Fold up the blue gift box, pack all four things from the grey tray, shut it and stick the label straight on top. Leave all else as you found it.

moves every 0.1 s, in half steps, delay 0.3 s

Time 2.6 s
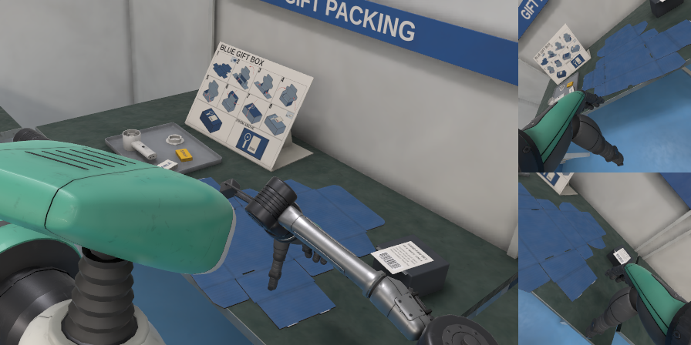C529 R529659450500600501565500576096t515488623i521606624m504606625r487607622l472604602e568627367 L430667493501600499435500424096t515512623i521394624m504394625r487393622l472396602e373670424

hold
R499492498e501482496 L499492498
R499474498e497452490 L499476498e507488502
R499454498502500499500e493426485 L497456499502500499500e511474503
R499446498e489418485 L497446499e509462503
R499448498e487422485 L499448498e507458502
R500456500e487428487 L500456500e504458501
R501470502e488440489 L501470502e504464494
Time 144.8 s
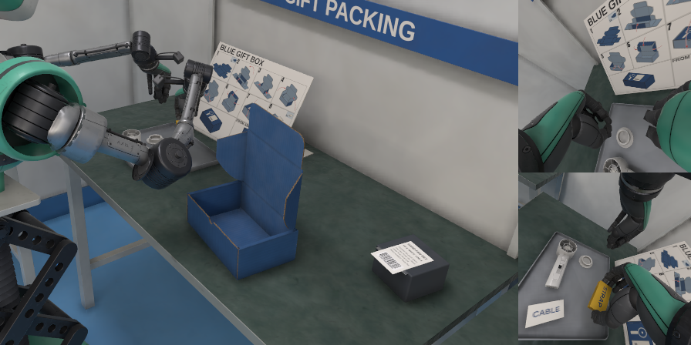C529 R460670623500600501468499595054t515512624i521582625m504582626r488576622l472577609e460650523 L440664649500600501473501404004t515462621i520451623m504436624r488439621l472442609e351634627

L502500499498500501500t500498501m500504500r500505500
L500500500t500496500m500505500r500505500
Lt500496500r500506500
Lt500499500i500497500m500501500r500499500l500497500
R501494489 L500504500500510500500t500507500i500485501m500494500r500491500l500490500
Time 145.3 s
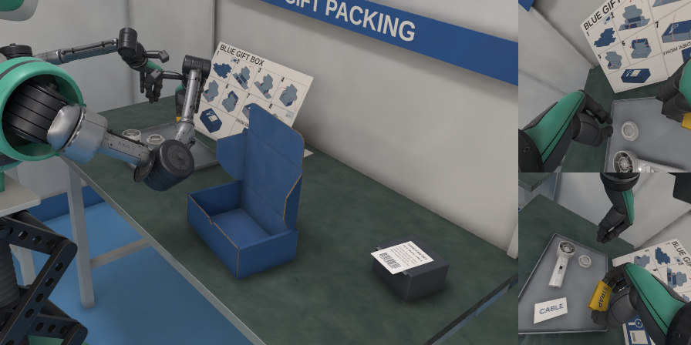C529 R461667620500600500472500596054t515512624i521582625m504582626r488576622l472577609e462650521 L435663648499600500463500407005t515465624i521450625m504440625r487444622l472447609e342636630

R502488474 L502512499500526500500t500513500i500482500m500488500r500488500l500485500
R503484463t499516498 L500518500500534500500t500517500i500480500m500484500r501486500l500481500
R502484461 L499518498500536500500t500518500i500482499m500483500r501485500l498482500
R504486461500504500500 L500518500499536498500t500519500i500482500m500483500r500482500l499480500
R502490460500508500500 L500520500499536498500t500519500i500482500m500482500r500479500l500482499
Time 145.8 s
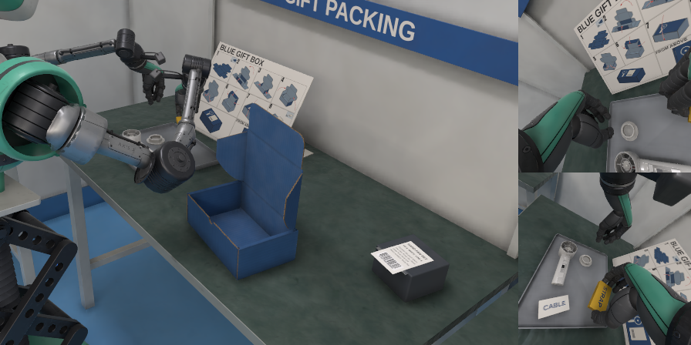C529 R461665617500600500471500596054t515512624i521581625m504582626r488576622l472577609e463650519 L435665648499600500452500412021t515471624i521435626m504434625r487438622l472436609e340636631

R503492457498512501500 L501520502500536500500i500487500l502487498
R505494456498514501500 L501518502500536500500r500490500
R504494455500514500500 L500518500500536500500
R502494455500514500500t502516498 L500520500499536498500
R502496455500514500500 L501518502499536498500l500501501
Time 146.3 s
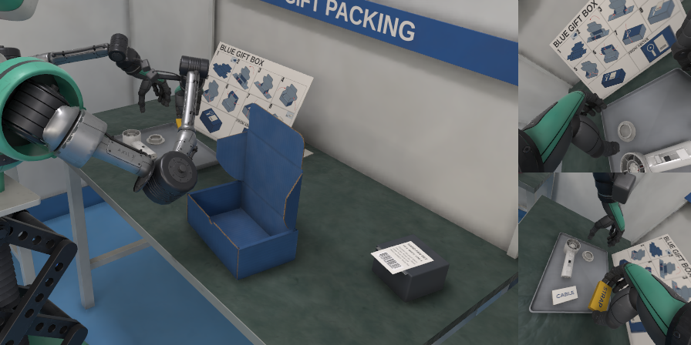C529 R462662606500600500478500598054t514512624i521581625m504582626r488576622l472577609e465651509 L435670648499600501426500433072t515497624i521410626m504409625r488411622l472409608e333638632

R503496457500514500500 L501518502500536500500
R503496457498514501500 L501520502500536500500l500499500e490496503
R504494455498514501500 L500520500500536500500
R504494455500514500500 L498518501499536498500
R502496455500514500500 L500520500499536498500
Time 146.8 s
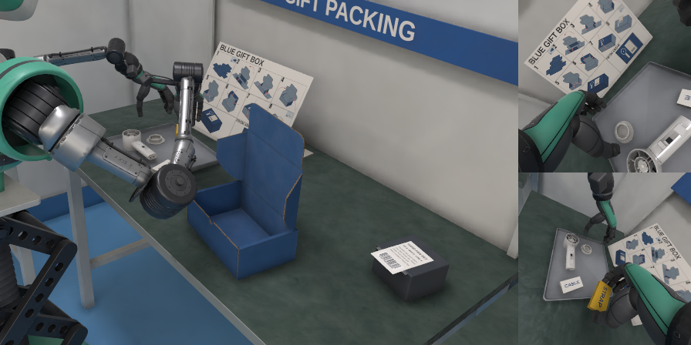C529 R463661596500600501490499599054t515512624i521581625m504582626r488576622l472577609e466652497 L436674649500600500409500458075t515498624i521409625m504409625r488409622l473408608e329639632

R502496455498514501500 L501528502500534500500
R503496457498514501500 L502536499500530500500
R503496470500510500500 L500530500500520500500
R502498487
hold
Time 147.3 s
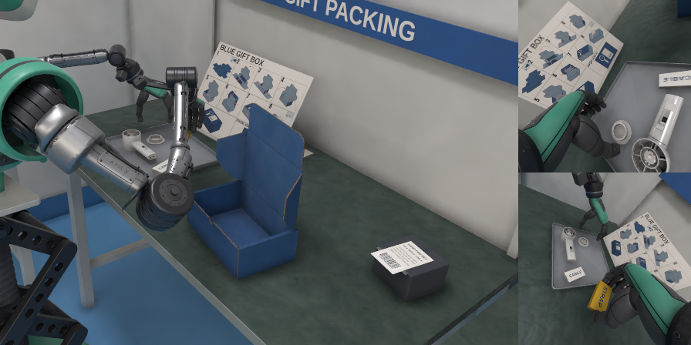C529 R464660583500600500504500600054t515512624i521581625m504582626r488576622l472577609e466650485 L436681649500600500400500492075t515498624i521409625m504409625r488409622l473407608e329640632

L500500500
Lt500498500i500501500m500501500l500501500
L499516503t500494500i500505500m500505500r500504500l500504501
L497536505l500503501
L497546503t500495500i500505500m500505500r500504500l500507501
L498544501t500495500i500505500m500505500r500504500l500507501
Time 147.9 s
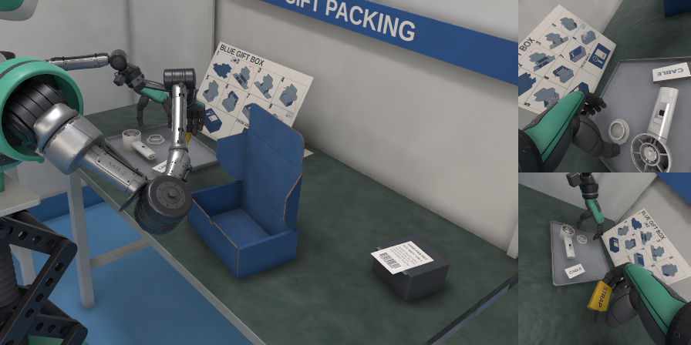C529 R464660580500600500507500600054t515512624i521581625m504582626r488576622l472577609e466649480 L436684649500600500400500498074t515498624i521409625m504409625r488409622l473407608e329641631

L500536500t500495500i500505500m500505500r500504500
L500526500t500495500i500505500m500505500r500504500l500504500
L500512500t500496500i500505500m500505500r500505500l500504500
L498504501t500496500i500505500m500505500r500505500l500504500
Lt500496500i500505500m500505500r500505500l500504500
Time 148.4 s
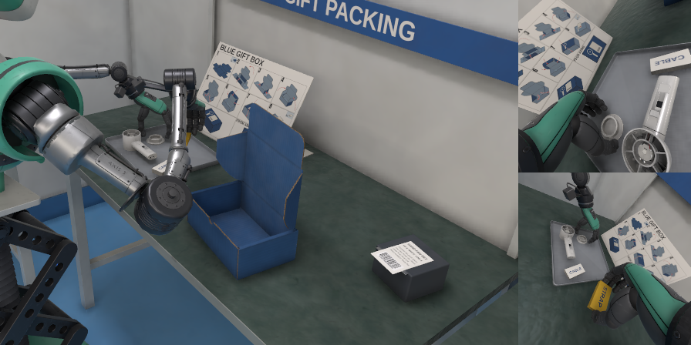C529 R464660580500600500507500600054t515512624i521581625m504582626r488576622l472577609e466649480 L436695650500600500400500498058t515490624i521417625m504417625r488415622l473416609e330645629

Lt500496500i500505500m500505500r500505500l500504500
L500500500t500496500i500505500m500505500r500505500l500504500
Lt500496500i500505500m500505500r500505500l500504500
Lt500496500i500505500m500505500r500506500l500504500
Lt500496500i500505500m500505500r500506500l500504500
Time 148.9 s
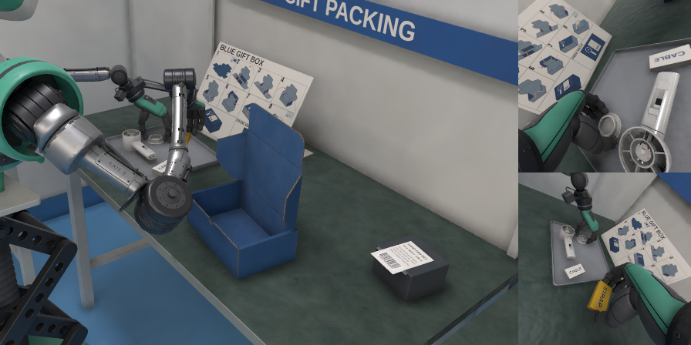C529 R464660580500600500507500600054t515512624i521581625m504582626r488576622l472577609e466649480 L435696650500600500400500498044t515484624i521424625m504424625r488422622l473423609e330645629

Lt500499500i500501500m500501500r500507500l500505500
Lt500493499i500503499m500501499l500504500
Lt500487498i499505499m500502499
Lt501485497i499507498m500503499
Lt501485497i499508498m500505499l500501500
